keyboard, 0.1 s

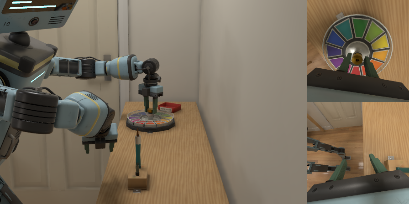R -182 523 1352, -11 77 63, 98 -1 18, 68. L -13 551 1922, 0 100 0, 78 0 -63, 38. Base. Camera 621, 0 26 97, 100 0 0

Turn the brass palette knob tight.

L> q12
